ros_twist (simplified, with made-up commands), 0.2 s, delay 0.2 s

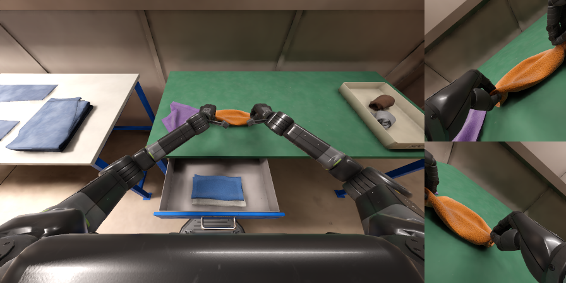R 590 -211 882, 37 10 -93, 93 6 37, 0, tips 19 52 120, 19 58 127, 4 50 124, -12 48 122, -28 50 110. L 601 -7 865, 35 -14 -92, -91 18 -38, 0, tips 19 -45 122, 16 -58 126, 3 -53 124, -12 -50 122, -28 -52 110. Base. Head 0 54. Camera 73 -2 1414, 57 0 -82, 0 -100 0

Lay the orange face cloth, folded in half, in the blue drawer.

right_twist: {linear: {x: -0.004, y: 0.001, z: -0.005}, angular: {x: 0.01, y: 0.05, z: 0.00}}
right_gripper: {position: 0.000}
right_thumb: {thumb_x: 0.000, thumb_y: 0.000, thumb_z: 0.000}
right_index: {index_x: 0.000, index_y: 0.000, index_z: 0.000}
right_middle: {middle_x: 0.000, middle_y: 0.000, middle_z: 0.000}
right_ring: {ring_x: 0.000, ring_y: 0.000, ring_z: 0.000}
right_little: {little_x: 0.000, little_y: 0.000, little_z: 0.000}
left_twist: {linear: {x: -0.007, y: -0.001, z: -0.006}, angular: {x: 0.00, y: 0.00, z: 0.00}}
left_gripper: {position: 0.000}
left_thumb: {thumb_x: 0.000, thumb_y: 0.000, thumb_z: 0.000}
left_index: {index_x: 0.000, index_y: 0.000, index_z: 0.000}
left_middle: {middle_x: 0.000, middle_y: 0.000, middle_z: 0.000}
left_ring: {ring_x: 0.000, ring_y: 0.000, ring_z: 0.000}
left_little: {little_x: 0.000, little_y: 0.000, little_z: 0.000}
cmd_vel: {linear: {x: 0.000, y: 0.000}, angular: {z: 0.00}}
head: {pan: 0.00, tilt: 0.00}
